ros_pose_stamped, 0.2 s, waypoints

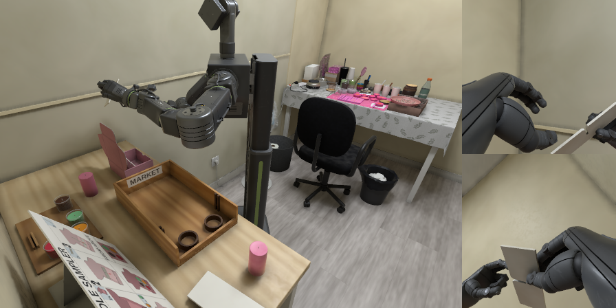R 534 76 380, -40 91 8, 67 23 71, 0, tips 13 33 105, 20 45 106, 5 44 106, -8 34 51, -18 34 46. L 496 179 405, 62 -69 -37, -67 -22 -71, 33, tips 13 -17 105, 20 -62 106, 5 -62 105, -8 -35 53, -18 -34 48. Base. Camera 69 1118 682, -3 -86 -51, -100 3 1
right_pose: {position: {x: 0.5343, y: 0.0764, z: 0.3800}, orientation: {x: -0.125, y: -0.666, z: -0.609, w: 0.412}}
right_gripper: {position: 0.0000}
right_thumb: {thumb_x: 0.0128, thumb_y: 0.0327, thumb_z: 0.1049}
right_index: {index_x: 0.0195, index_y: 0.0453, index_z: 0.1056}
right_middle: {middle_x: 0.0049, middle_y: 0.0436, middle_z: 0.1062}
right_ring: {ring_x: -0.0083, ring_y: 0.0342, ring_z: 0.0506}
right_little: {little_x: -0.0179, little_y: 0.0337, little_z: 0.0459}
left_pose: {position: {x: 0.4960, y: 0.1788, z: 0.4049}, orientation: {x: -0.543, y: 0.624, z: -0.562, w: 0.010}}
left_gripper: {position: 0.0327}
left_thumb: {thumb_x: 0.0126, thumb_y: -0.0167, thumb_z: 0.1046}
left_index: {index_x: 0.0201, index_y: -0.0621, index_z: 0.1056}
left_middle: {middle_x: 0.0055, middle_y: -0.0620, middle_z: 0.1052}
left_ring: {ring_x: -0.0084, ring_y: -0.0346, ring_z: 0.0529}
left_little: {little_x: -0.0185, little_y: -0.0337, little_z: 0.0477}
base: {forward: 0.0000, left: 0.0000, turn_left: 0.000}

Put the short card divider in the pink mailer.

right_pose: {position: {x: 0.5212, y: 0.0750, z: 0.3474}, orientation: {x: -0.057, y: -0.745, z: -0.577, w: 0.329}}
right_thumb: {thumb_x: 0.0130, thumb_y: 0.0404, thumb_z: 0.1024}
right_index: {index_x: 0.0189, index_y: 0.0422, index_z: 0.1046}
right_middle: {middle_x: 0.0046, middle_y: 0.0391, middle_z: 0.1042}
right_ring: {ring_x: -0.0084, ring_y: 0.0344, ring_z: 0.0503}
right_little: {little_x: -0.0175, little_y: 0.0338, little_z: 0.0461}
left_pose: {position: {x: 0.4936, y: 0.1805, z: 0.4250}, orientation: {x: -0.554, y: 0.614, z: -0.562, w: 0.019}}
left_gripper: {position: 0.0338}
left_thumb: {thumb_x: 0.0127, thumb_y: -0.0159, thumb_z: 0.1046}
left_index: {index_x: 0.0201, index_y: -0.0625, index_z: 0.1055}
left_middle: {middle_x: 0.0055, middle_y: -0.0624, middle_z: 0.1052}
left_ring: {ring_x: -0.0084, ring_y: -0.0346, ring_z: 0.0547}
left_little: {little_x: -0.0185, little_y: -0.0337, little_z: 0.0487}
